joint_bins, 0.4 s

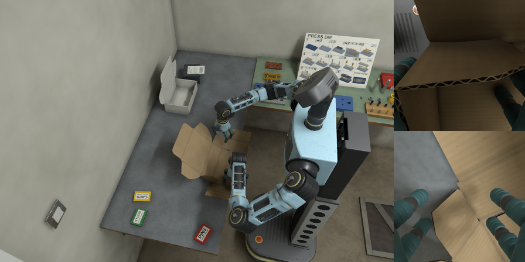R joints 33 42 -48 101 52 -94 -106, 441 -214 52, -1 0 -100, -85 52 1, 64, tips 18 -40 131, 19 40 131, -19 40 131, -19 -41 131. L joints 45 27 -85 110 45 -88 -101, 328 39 14, 5 -1 -100, 100 -5 5, 86, tips 18 51 131, 19 -51 131, -19 -51 131, -19 50 131. Torso joints 752. Base. Camera 249 813 1462, 19 -58 -79, -97 -24 -6

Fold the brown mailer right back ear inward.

118 139 128 166 134 116 142 110 128 133 127 128 118 127 128 118 127 128 137 127 128 128 128 128 128 128 128 192 128 128 128 128 128 128 128 128 128 128 128 127 128 128 128 128
